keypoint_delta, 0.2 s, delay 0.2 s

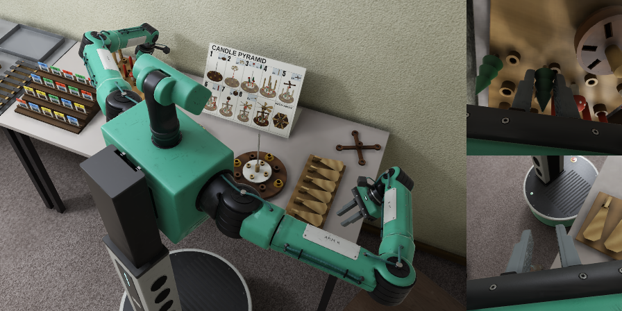R 341 1284 801, -68 72 -15, -21 0 98, 30. L -427 1420 1702, -25 96 7, -26 0 -96, 24. Base. Camera 1473, -1 77 64, 100 1 0

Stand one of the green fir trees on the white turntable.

R500500500 L515435485507500521493500474 B500500500
